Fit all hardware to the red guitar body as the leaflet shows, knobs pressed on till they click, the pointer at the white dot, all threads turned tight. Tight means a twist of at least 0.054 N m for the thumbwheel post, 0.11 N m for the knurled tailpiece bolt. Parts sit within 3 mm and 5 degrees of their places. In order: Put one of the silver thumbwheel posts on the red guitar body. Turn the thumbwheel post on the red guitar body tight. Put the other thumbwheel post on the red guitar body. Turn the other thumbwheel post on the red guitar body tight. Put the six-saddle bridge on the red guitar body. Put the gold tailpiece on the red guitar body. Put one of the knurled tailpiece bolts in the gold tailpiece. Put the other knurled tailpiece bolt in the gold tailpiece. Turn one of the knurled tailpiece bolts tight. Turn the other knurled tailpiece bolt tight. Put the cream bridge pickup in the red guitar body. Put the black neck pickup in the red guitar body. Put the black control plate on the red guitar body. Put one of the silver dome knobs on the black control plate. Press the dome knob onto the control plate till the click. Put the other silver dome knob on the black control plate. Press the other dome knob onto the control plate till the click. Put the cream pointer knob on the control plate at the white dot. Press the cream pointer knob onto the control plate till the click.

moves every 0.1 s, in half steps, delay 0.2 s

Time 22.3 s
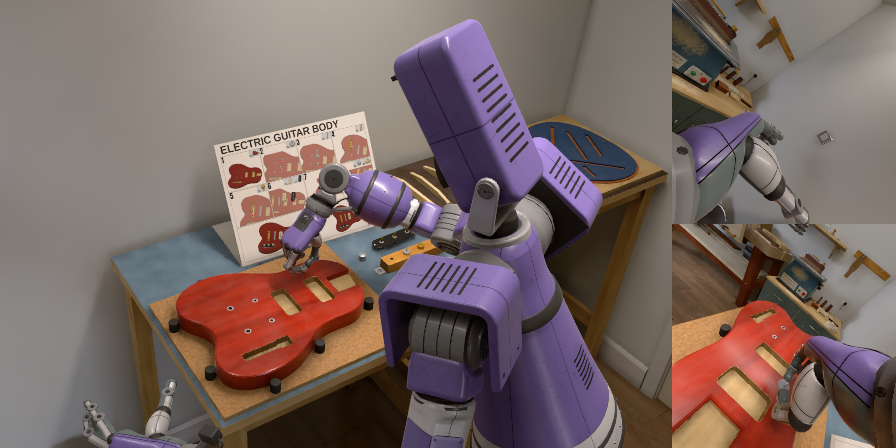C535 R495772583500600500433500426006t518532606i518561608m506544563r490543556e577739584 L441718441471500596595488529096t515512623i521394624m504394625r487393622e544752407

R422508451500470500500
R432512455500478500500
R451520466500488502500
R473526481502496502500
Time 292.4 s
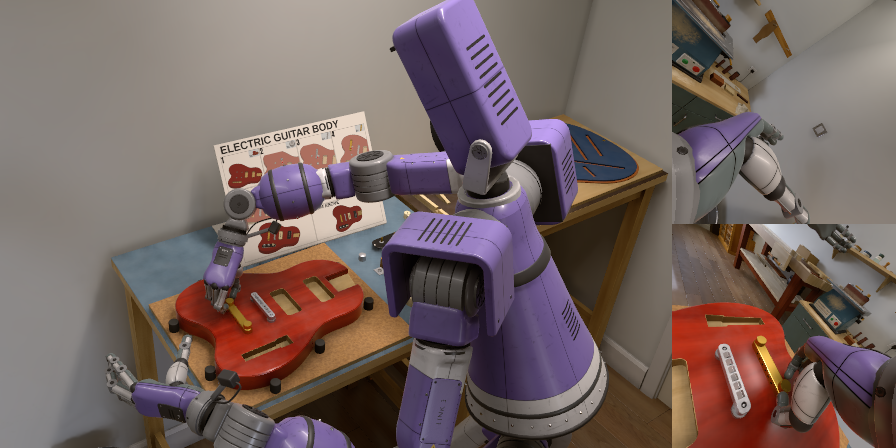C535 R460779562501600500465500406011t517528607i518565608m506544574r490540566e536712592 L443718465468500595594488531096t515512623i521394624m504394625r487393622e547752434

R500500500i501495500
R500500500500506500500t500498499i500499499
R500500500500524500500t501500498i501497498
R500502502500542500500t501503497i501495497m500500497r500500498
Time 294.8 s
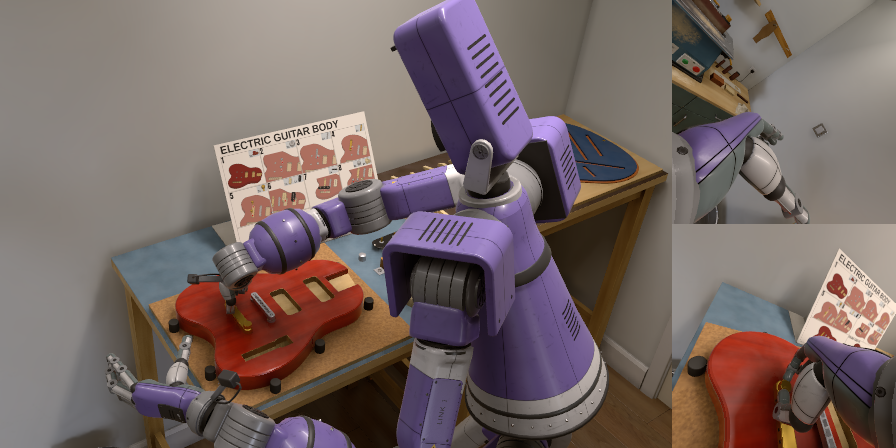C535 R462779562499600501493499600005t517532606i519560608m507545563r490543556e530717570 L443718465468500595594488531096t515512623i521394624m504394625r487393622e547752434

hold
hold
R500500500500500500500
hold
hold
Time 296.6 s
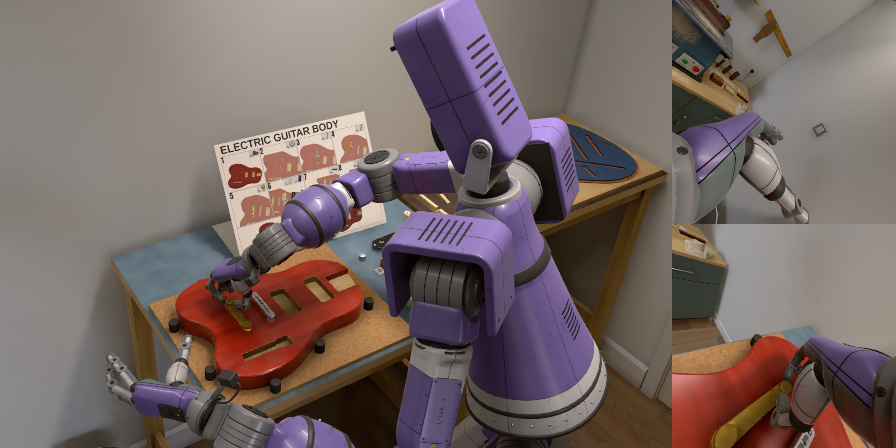C535 R461779563500600501402500518012t517527606i518565609m507545564r490542556e543712603 L443718465468499595594488531096t515512623i521394624m504394625r487393622e547752434

R500500502498420498500t501501500i500500499m500500506r500499506
R496498502498432500500m500499505r500499505
R496498502498438500500m500499504r500499504
R496498502498440500500
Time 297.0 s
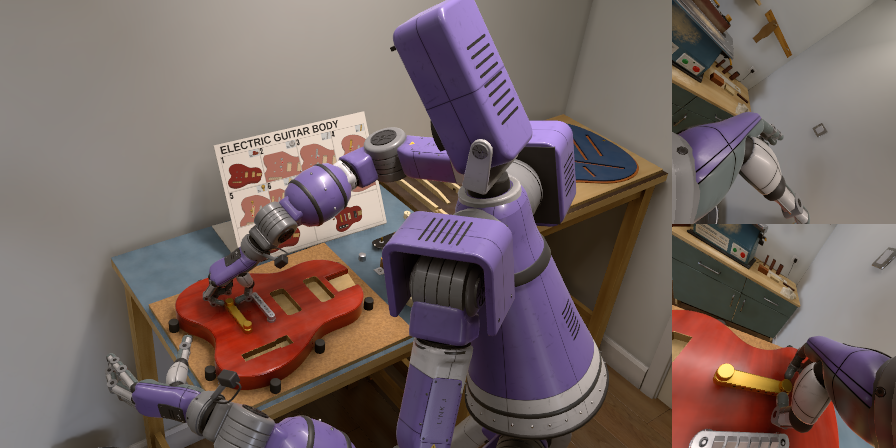C535 R461779563501600501409501459011t517528607i518565608m507544572r490541563e544706607 L443718465468500595594488531096t515512623i521394624m504394625r487393622e547752434

R498500500498436500500r500500501
R498500498500430500500r500500501
R498500496500432500500
R500500496498446500500
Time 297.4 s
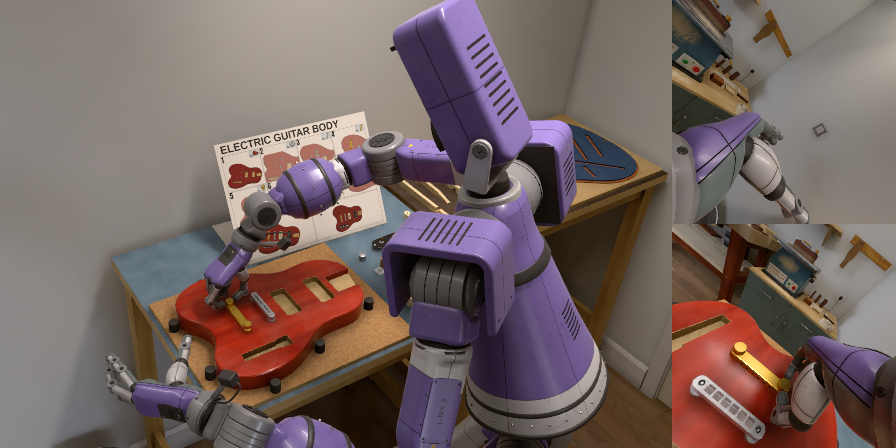C535 R460779563500600501439501421010t518529607i517565608m507543574r490540566e541711602 L443718465468500595594488532096t515512623i521394624m504394625r487393622e547752434

R502500498500460500500
R500498500500480500500
R500500500500494500500
hold
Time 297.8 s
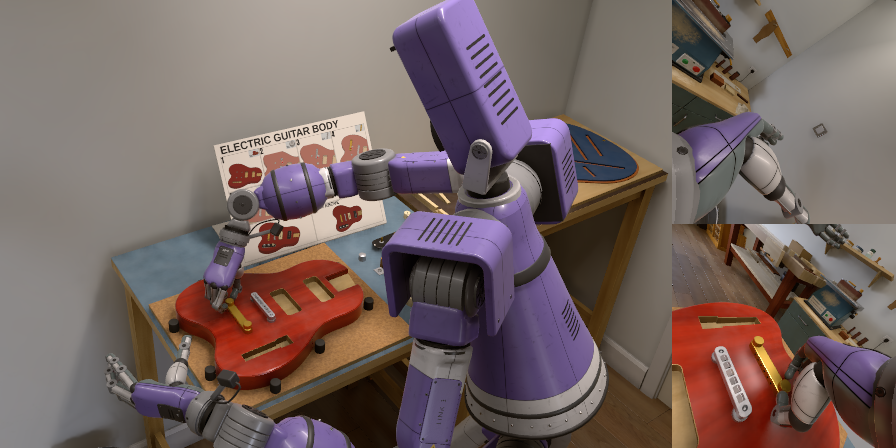C535 R460779562500600500464500407010t518529607i517565608m507543574r490540566e536712592 L443718465468500595594488532096t515512623i521394624m504394625r487393622e547752434

hold
Rt500503500i500497500
Rt500505500i501495500
R500500500500502500500
R500500500500506500500t500499500i501495500
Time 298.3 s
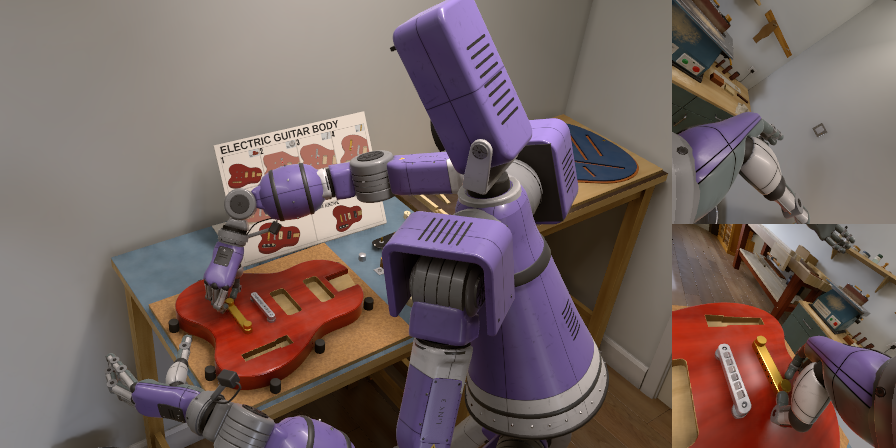C535 R461779562500600500465500406007t518531607i518563608m507543574r490540566e536712592 L443718465468500595594488531096t515512623i521394624m504394625r487393622e547752434

R500500500502522500500t500499499i500499499
R500500502502540500500t500502498i500497498m500500499r500500498
R500500504500554500500t500506497i500496497m500500497r500500497
R500500504500564500500e526478551
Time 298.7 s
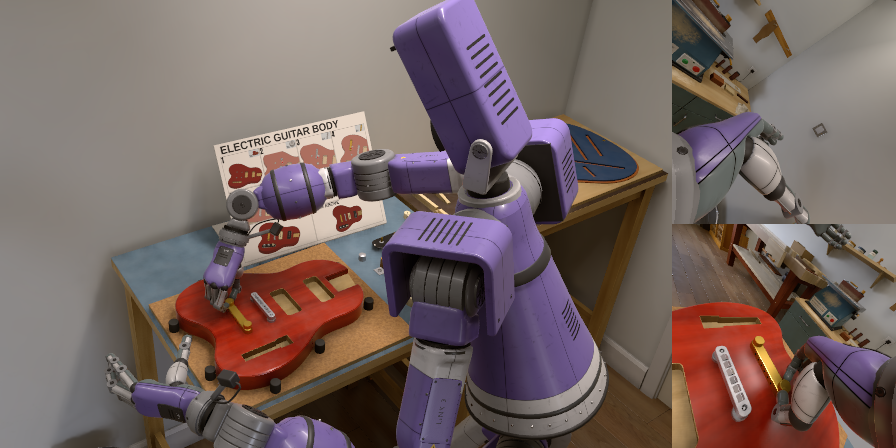C535 R460779562501600501450501413007t517530606i518561607m507543574r490540566e539712598 L443718465468499595594488531096t515512623i521394624m504394625r487393622e547752434

R502500502500566500500t501506498i501494498m500500497r500500497
R502500502498566502500m500500497r500500497e515478529
R502500500498564500500m500500497e517510515
R502500500498568500500m500500497r500500497e520542503
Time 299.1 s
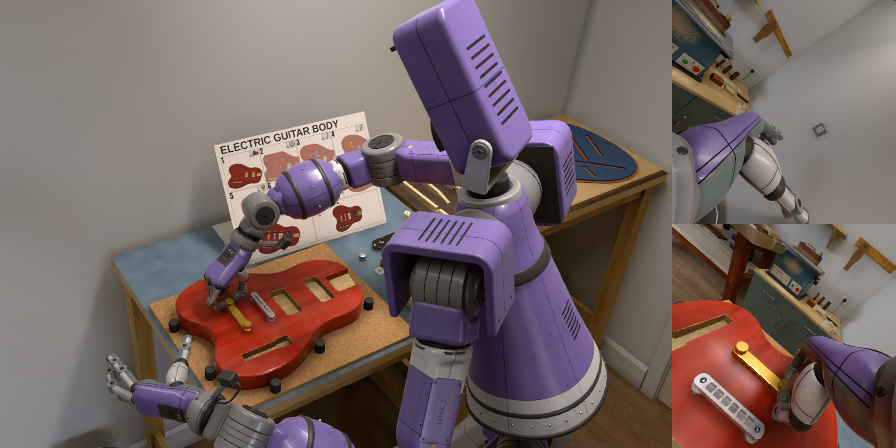C535 R461779563500600501416501446005t518532606i518560607m507543570r490540562e544707607 L443718465468499595594488531096t515512623i521394624m504394625r487393622e547752434

R502500500500580500500m500500497
R502500500502592500500
R502500500502596500500m500500497r500501498
R502500500500590500500
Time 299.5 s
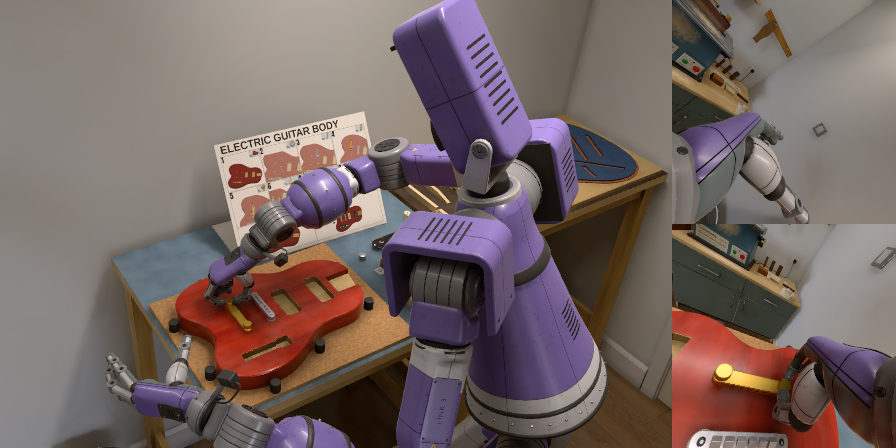C535 R461779563501600500400501503005t518532606i518560608m507543566r490540559e546716605 L443718465468500595594488531096t515512623i521394624m504394625r487393622e547752434

R500500500500574500500
R500500500502552500500m500501499r500501498
R500500500502526500500
hold
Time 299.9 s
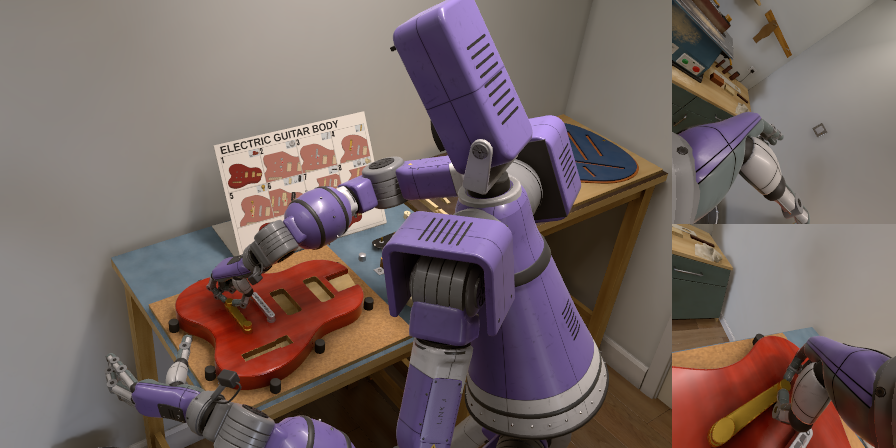C535 R461779563500600500416500554005t517532606i518560608m507544564r490542557e542721596 L443718465468500595594488531096t515512623i521394624m504394625r487393622e547752434

hold
Rt501508496i501492496r500501500
R500500500500504498500t502514492i503487492m500500501r500500501
R500500500500516498500t503520488i504481487
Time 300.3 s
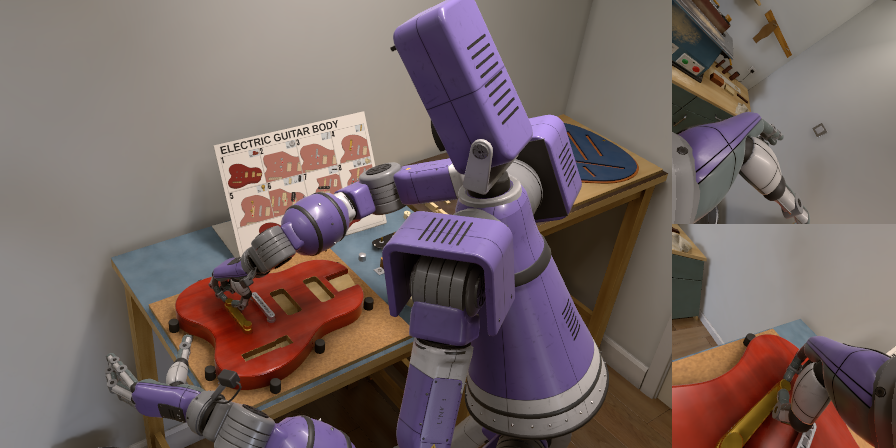C535 R462779563499600500418499557005t517532606i518560608m507544563r490543556e542721595 L443718465468500595594488531096t515512623i521394624m504394625r487393622e547752434

R500500500500528498500t503521488m500501500
R500500498500534498500t503522488i503480487r500501500
R500500500500534498500t503522487
R500500500500534498500m500500499r500501499
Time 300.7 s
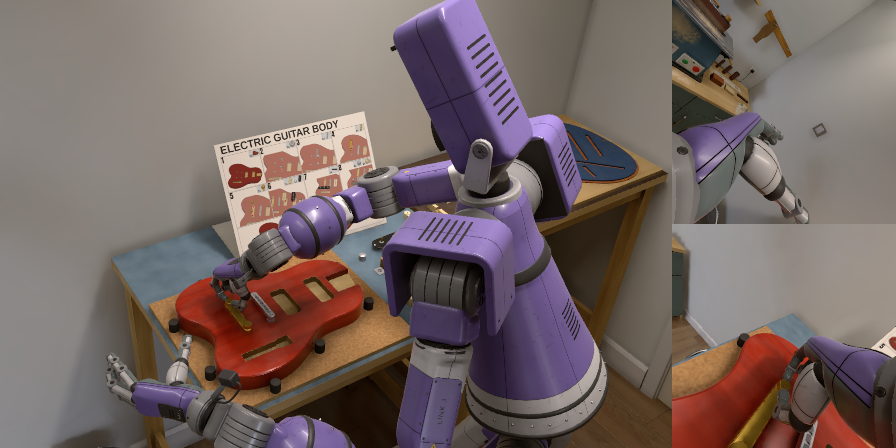C535 R462779563499600500429499570005t517532607i519560608m507545564r490542557e540722591 L443718465468500595594488531096t515512623i521394624m504394625r487393622e547752434

R500500500500534498500e481496467
R500500500500534498500
R500500500500534498500e481488467
R502500500500534498500e479480469
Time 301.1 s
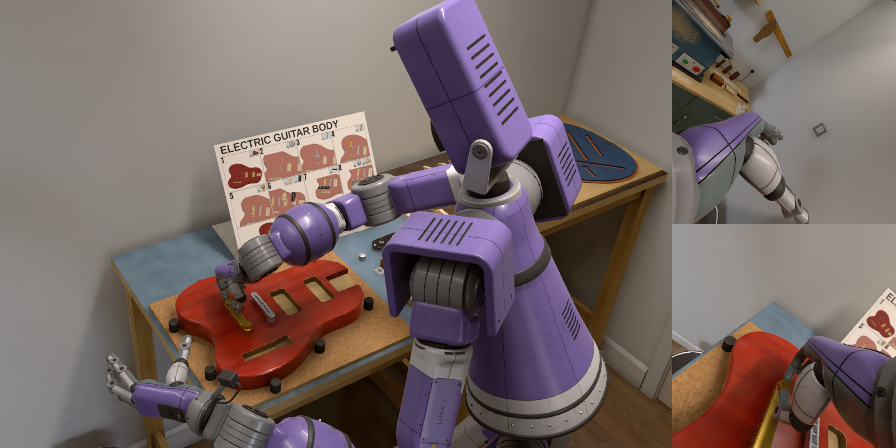C535 R462779563500600500449500586005t516532607i518560608m507545563r490543556e537722584 L443718465468500595594488532096t515512623i521394624m504394625r487393622e547752434

R502500500500536500500e479478467
R502500500500534500500
R502500500500534500500e484486463
R500500500500534498500
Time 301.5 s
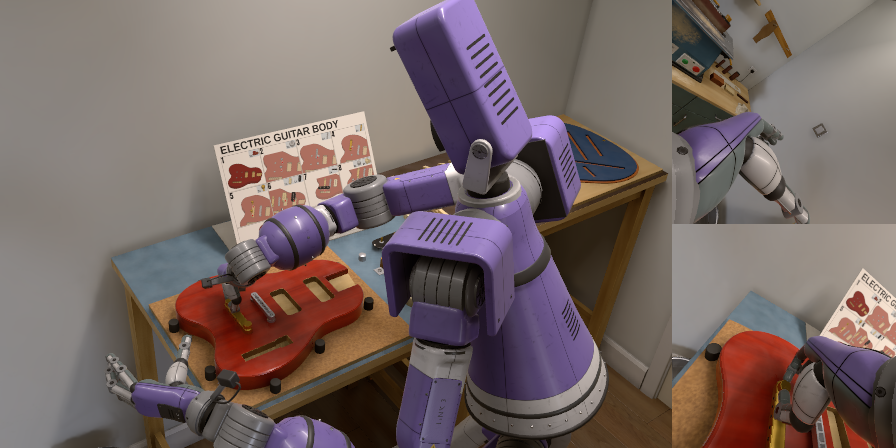C535 R462779562500600500473500596005t516532607i518560608m507545563r490543556e533719577 L443718465468500595594488531096t515512623i521394624m504394625r487393622e547752434

R500500500500532498500
R502500500500520500500
hold
hold
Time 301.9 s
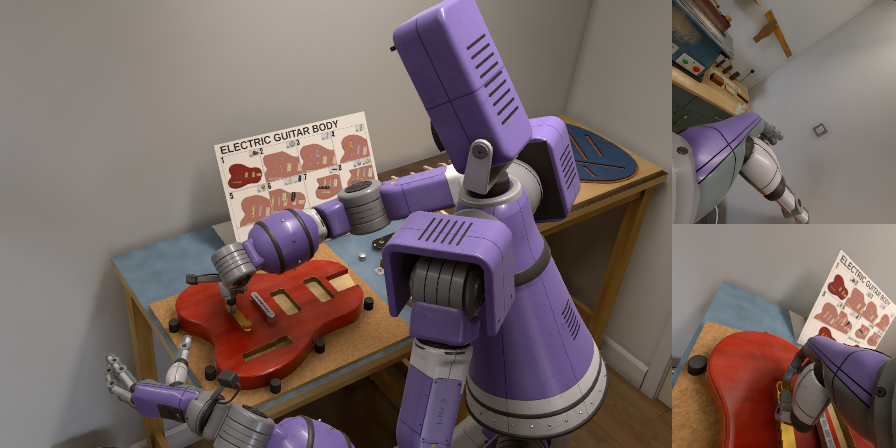C535 R462779562500600501493499600005t515533607i518560608m507545563r490543556e530716569 L443718465468500595594488532096t515512623i521394624m504394625r487393622e547752434

hold
Rt507522487
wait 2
Rt504512494i502489494
Rt499500500i500499500
Rt500499500i500501500
Rt500498500i500502500
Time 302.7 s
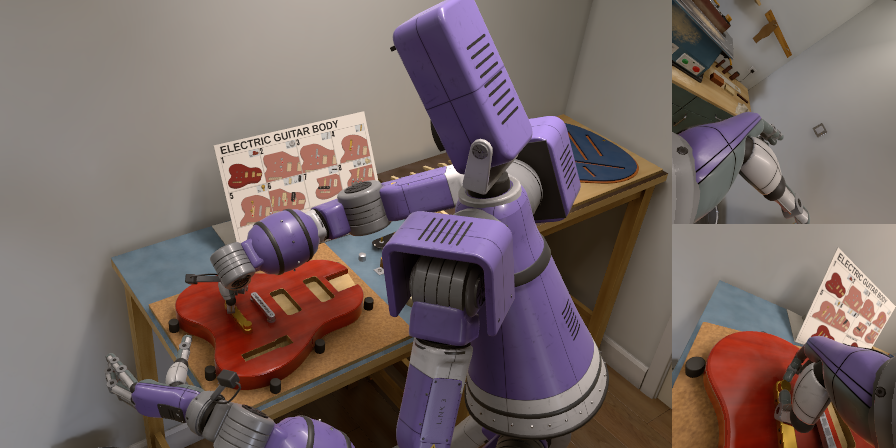C535 R462779562500600501494499600006t515532607i518560608m507545563r490543556e530716569 L443718465468500595594488531096t515512623i521394624m504394625r487393622e547752434

Rt500497500i500502500
Rt500497501i500503500
Rt499496500
Rt500499499i499503499m500499502r500499502
Rt502501499m500499506r500498506
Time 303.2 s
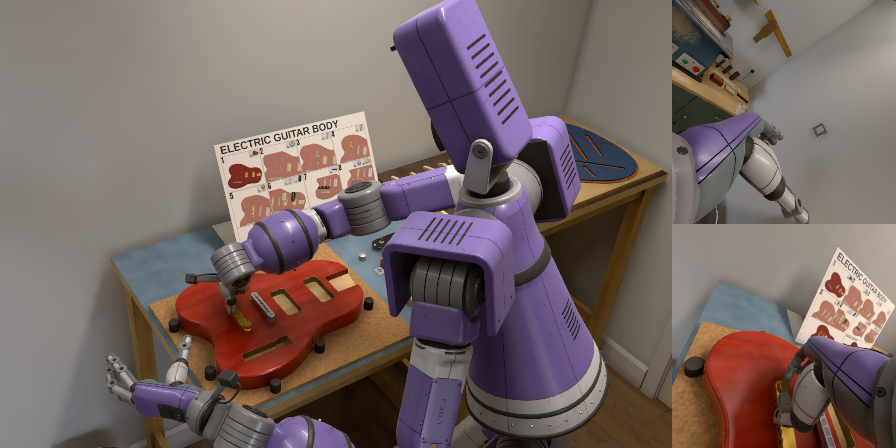C535 R462779562500600501494499600010t515529608i518563608m507545563r490543556e530717569 L443718465468500595594488531096t515512623i521394624m504394625r487393622e547752434

Rr500497507
Rt502501500m500500506r500498506
Rm499500506r500499505
Rt501500500
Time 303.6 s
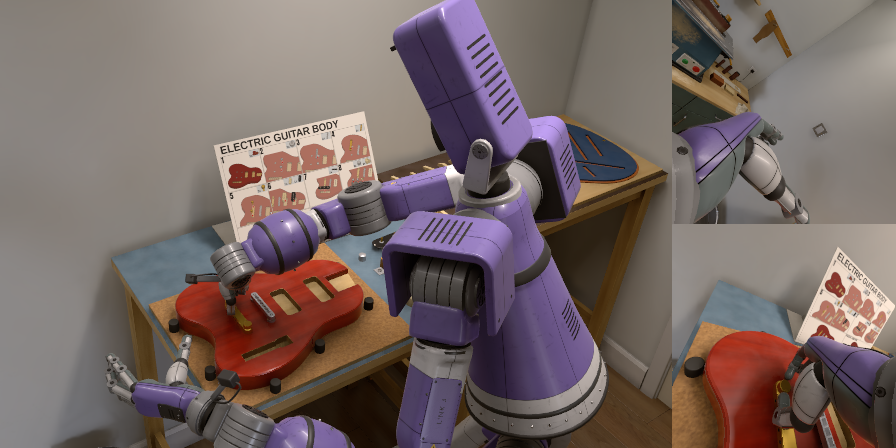C535 R462779562500600500494500600011t516529607i517565608m507544568r490541562e530716569 L443718465468500595594488531096t515512623i521394624m504394625r487393622e547752434

Rm500500503
hold
Ri500499500m500500501
hold
R500490500
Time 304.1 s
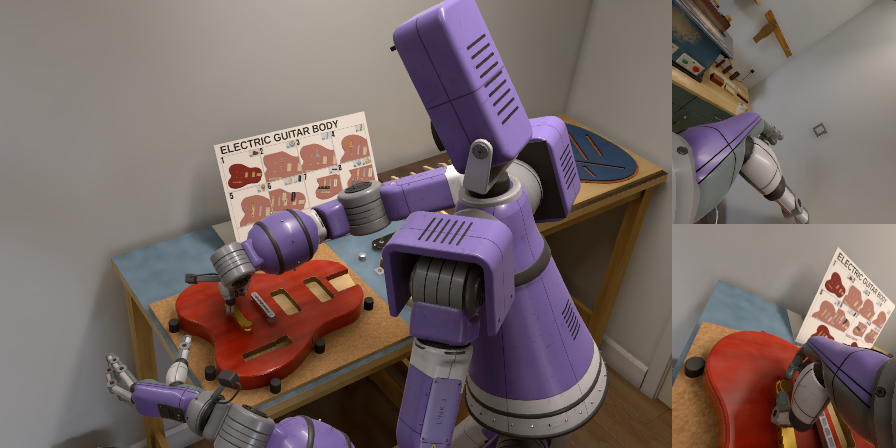C535 R462779562500600500494500600011t517529607i517565608m506544574r490540566e530716569 L443718465468500595594488531096t515512623i521394624m504394625r487393622e547752434

R500470500e493480516
R500468502e491476518
R500484502
hold
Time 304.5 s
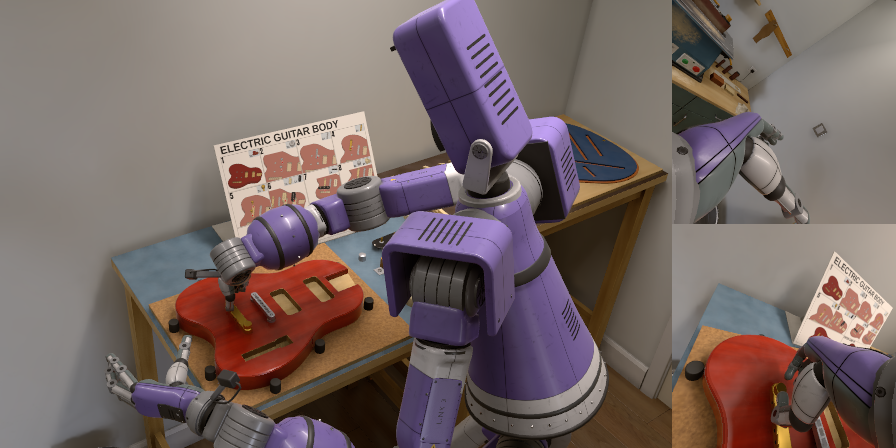C535 R462774563500600501494499600011t517529607i517565608m506544574r490540566e529713571 L443718465468499595594488531096t515512623i521394624m504394625r487393622e547752434

hold
Rt501499501i500501502
Rt501493509i498509511
Rt501480517i497524517
Rt500470516i498533513
Rt499469508i500527505
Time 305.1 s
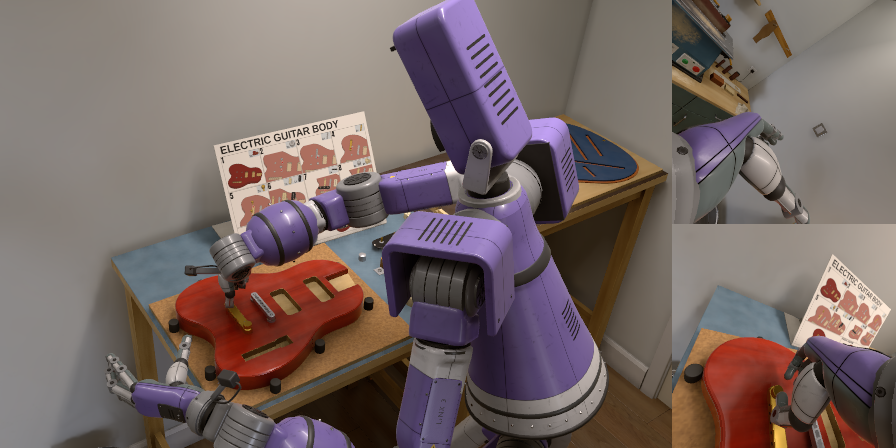C535 R462774563500600500494500600017t518525612i516571615m506544574r490540566e529713571 L443718465468500595594488531096t515512623i521394624m504394625r487393622e547752434

Rt498477500
Rt497488498i500507499
hold
hold
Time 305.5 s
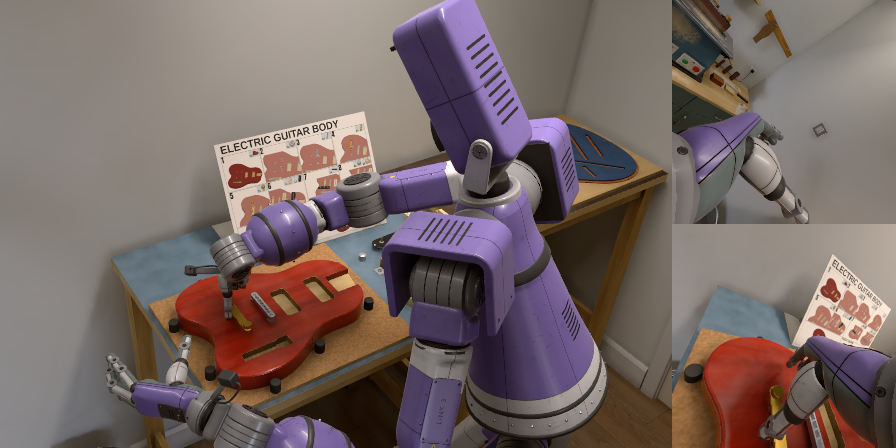C535 R462774563500600500494500600067t517491624i515603624m506544574r490540566e529713571 L443718465468500595594488531096t515512623i521394624m504394625r487393622e547752434

hold
hold
Re502508498
Re508524490
R500500498e513534485
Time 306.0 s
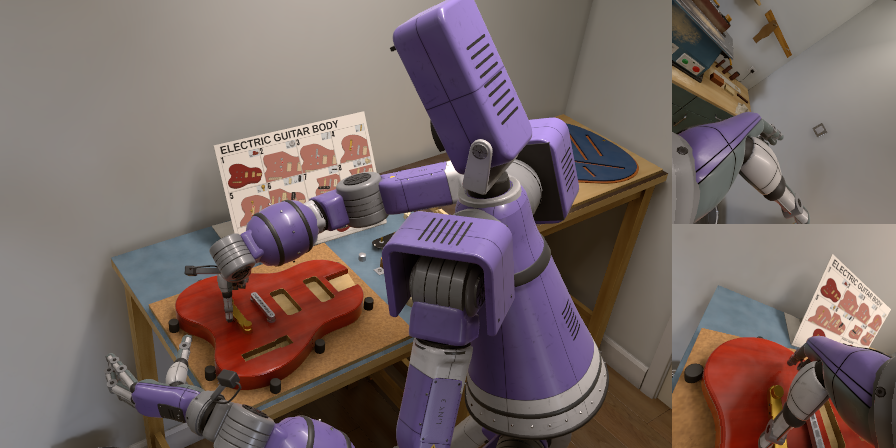C535 R462774563500600500494500600072t515488623i515606624m506544574r490540566e529714571 L443718465468500595594488531096t515512623i521394624m504394625r487393622e547752434

Re515536481
R500502500500500500500e515536479
Re515532475
R500500500e515530471
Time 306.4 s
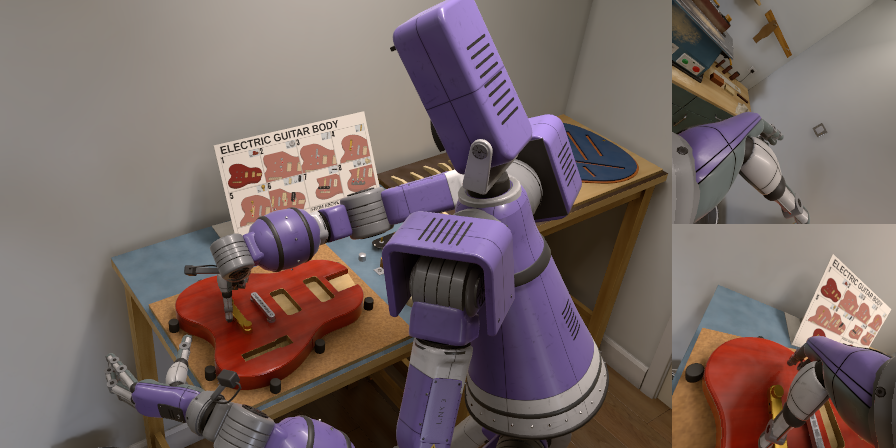C535 R462774562501600500494500600072t515488623i515606624m506544574r490540566e532721567 L443718465468500595594488531096t515512623i521394624m504394625r487393622e547752434

Re513526469
Re513524467
Re514520465
Re512518462
